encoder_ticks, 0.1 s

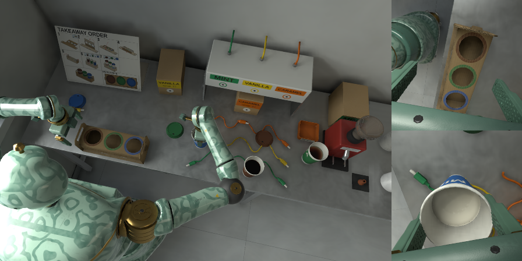R joints 66 61 -61 101 -142 117 -96, 462 -355 167, 0 0 -100, 100 5 0, 76. L joints 84 43 -69 131 143 -134 46, 343 160 263, 0 0 -100, 100 -1 0, 110. Torso joints 369. Base. Camera 45 -398 1277, 37 6 -93, 20 -98 1
2796,2741,1357,3202,428,3380,958,76,3009,2538,1266,3538,3671,523,2571,110,369,0,0,2048

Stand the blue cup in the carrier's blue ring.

2837,2677,1355,3277,387,3479,1019,72,3004,2539,1267,3538,3667,523,2569,110,371,0,0,2048
